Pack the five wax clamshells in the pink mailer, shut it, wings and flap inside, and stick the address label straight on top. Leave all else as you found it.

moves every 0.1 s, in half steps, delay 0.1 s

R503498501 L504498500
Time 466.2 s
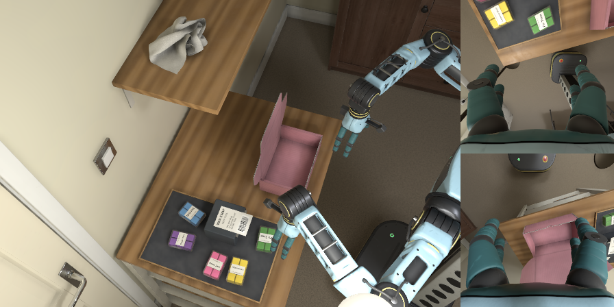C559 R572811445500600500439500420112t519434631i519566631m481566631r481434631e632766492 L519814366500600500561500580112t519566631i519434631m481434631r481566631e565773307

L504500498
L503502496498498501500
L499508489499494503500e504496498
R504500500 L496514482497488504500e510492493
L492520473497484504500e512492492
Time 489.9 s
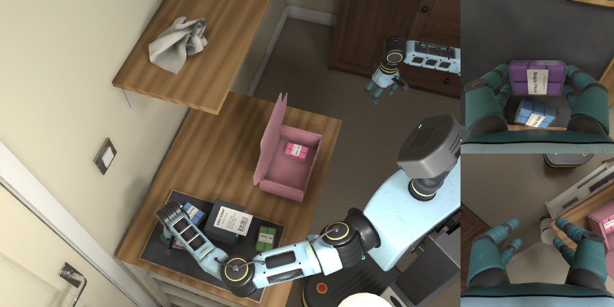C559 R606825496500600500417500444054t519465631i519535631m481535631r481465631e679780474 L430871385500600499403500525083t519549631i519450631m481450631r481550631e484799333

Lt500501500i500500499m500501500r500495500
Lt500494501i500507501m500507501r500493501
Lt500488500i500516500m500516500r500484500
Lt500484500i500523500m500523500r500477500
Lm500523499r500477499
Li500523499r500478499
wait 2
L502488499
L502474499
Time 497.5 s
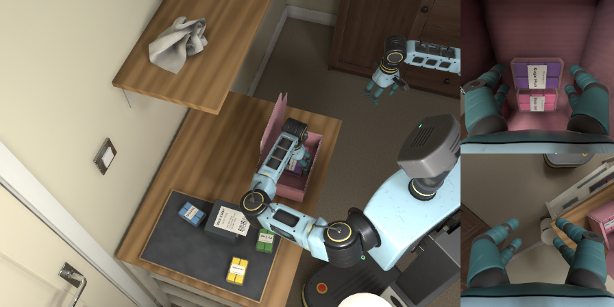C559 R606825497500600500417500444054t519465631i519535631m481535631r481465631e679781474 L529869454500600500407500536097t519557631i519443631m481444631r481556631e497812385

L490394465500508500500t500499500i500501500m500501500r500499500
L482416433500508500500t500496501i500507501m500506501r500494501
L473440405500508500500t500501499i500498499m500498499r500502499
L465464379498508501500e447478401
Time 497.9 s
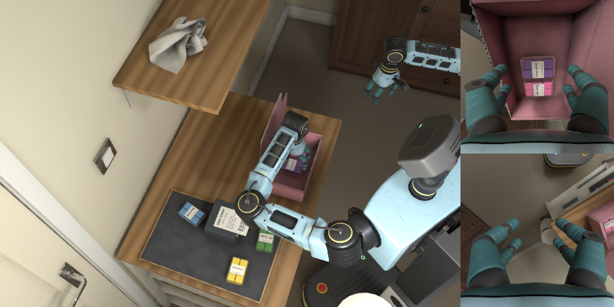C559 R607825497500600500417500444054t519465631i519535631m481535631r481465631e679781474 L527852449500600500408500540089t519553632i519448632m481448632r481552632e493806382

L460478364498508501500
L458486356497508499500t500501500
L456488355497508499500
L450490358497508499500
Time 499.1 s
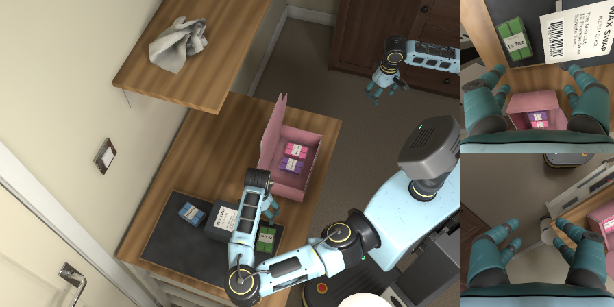C559 R606825496500600500417500444054t519465631i519535631m481535631r481465631e679781474 L494847400501600500415500552094t519555631i519445631m481445631r481555631e485792324

L354510518499508503500
L355510520501508502500
L355510520502508504500
L353510521502508504500
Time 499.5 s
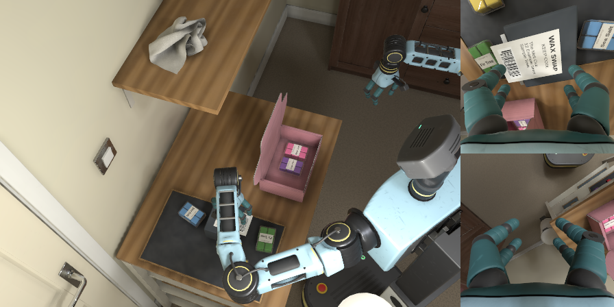C559 R606825497500600500417500444054t519465631i519535631m481535631r481465631e679781474 L472849402501600499417502556094t519555631i519445631m481445631r481555631e485793326

L354510523e485512567
L360510522500506504500
L371510521500506504500
L395506516
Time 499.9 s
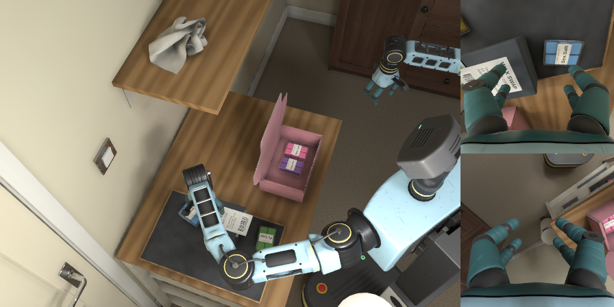C559 R606825497500600500417500444054t519465631i519535631m481535631r481465631e679781474 L450851406502600500419501559094t519555631i519445631m481445631r481555631e482795335

L422504513
L454502506
hold
hold
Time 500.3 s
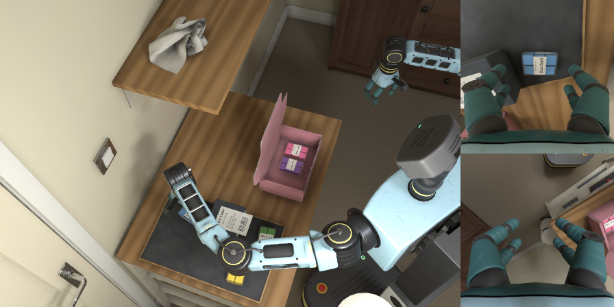C559 R606825497500600500417500444054t519465631i519535631m481535631r481465631e679781474 L438852408501600499420501560094t519555631i519445631m481445631r481555631e481796345

L498498501501500502500
L501498502
hold
hold
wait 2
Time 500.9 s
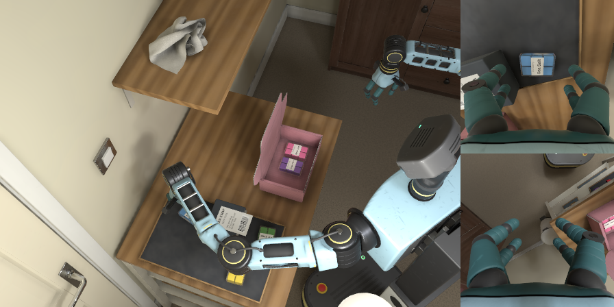C559 R606825497500600500417500444054t519465631i519535631m481535631r481465631e679781474 L437852408500600500420500560094t519555631i519445631m481445631r481555631e481796346

L504498498
L504498500
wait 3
L502508499
L502522499
L502544499
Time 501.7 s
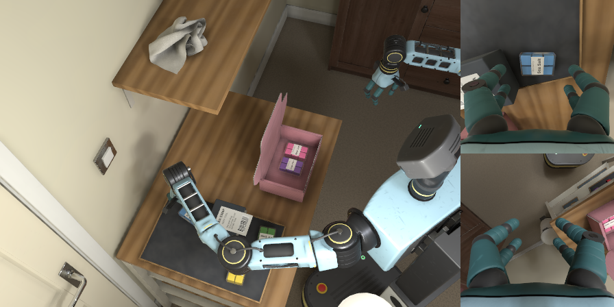C559 R606825497500600500417500444054t519465631i519535631m481535631r481465631e679781474 L437852408500600500420500560094t519555631i519445631m481445631r481555631e481797346

L502562499t500495500i500507500m500506500r500494500
L502576499
L502578499t500495500i500507500m500506500r500494500
L501570497t500495500i500506500m500506500r500494500
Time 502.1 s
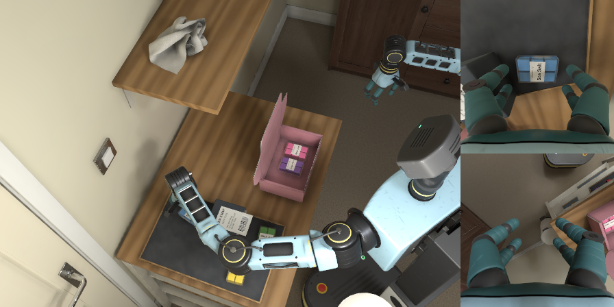C559 R606825497500600500417500444054t519465631i519535631m481535631r481465631e679781474 L437862408500600500420500560085t519551631i519450631m481449631r481550631e482799346

L501554497t500495500i500506500m500506500r500494500
L503536496t500495500i500507500m500506500r500494500
L503524496t500498500i500506501m500505501
Lt500493501i500512501m500511501r500489501
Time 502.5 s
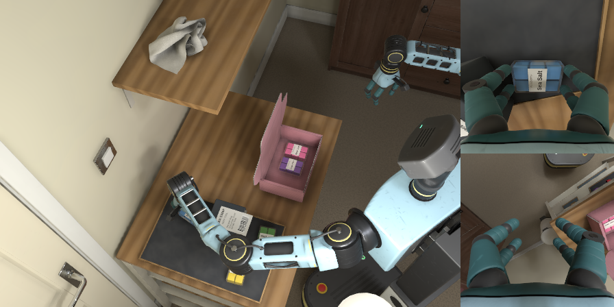C559 R607825496500600500417500444054t519465631i519535631m481535631r481465631e679781474 L437868408500600500420500560079t519548631i519453630m481453630r481548630e482802348

Lt500492501i500511501r500487501
Lt500491501i500513501m500512501r500485501
L501510497t500490500i500515500m500514500r500484500
Li500517500m500516500r500483500
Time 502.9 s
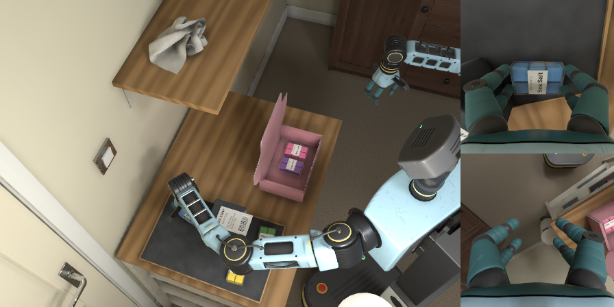C559 R607825497500600500417500444054t519465631i519535631m481535631r481465631e679781474 L437870408500600500420500560079t519548631i519453631m481453631r481548630e482802348

Lt500489500i500519500m500517500r500481500
L501508497t500488501i500520500m500519500r500480500
L501500497t500487501i500521500m500520500r500478500
L501486497t500486500i500523499m500522499r500477499
L501458497t500485500i500524499m500523499r500475499
L501428497
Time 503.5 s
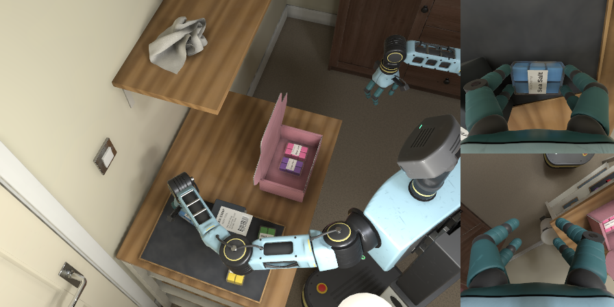C559 R606825497500600500417500444054t519465631i519535631m481535631r481465631e679781474 L437869408500600500420500560078t519548631i519453631m481453631r481548630e482802348

L505400497500498500500
L514388498500496500500
L537398494500492500500
L561416489500490500500
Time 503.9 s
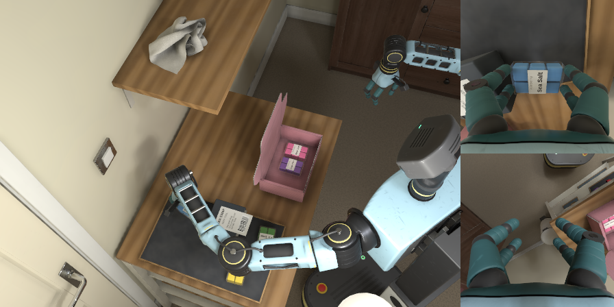C559 R606825496500600500417500444054t519465631i519535631m481535631r481465631e679781474 L437857408500600500420500559078t519548631i519453631m481453631r481548631e482798345

L593444482499490498500
L620468478499490498500
L638486474499490498500
L646494473499490498500
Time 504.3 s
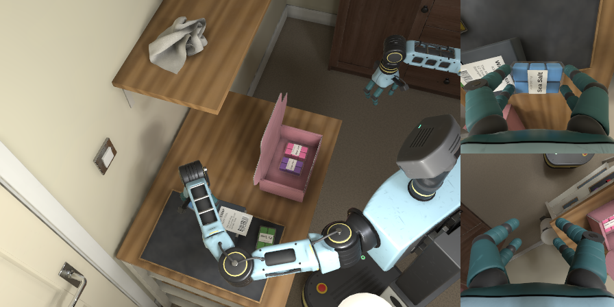C559 R606825496500600500417500444054t519465631i519535631m481535631r481465631e679781474 L451847406499600500416499555078t519548631i519453631m481453631r481548631e482795337

L651498473498490496500
L653500472498490496500
L653500472498488496500
L653500472498488496500
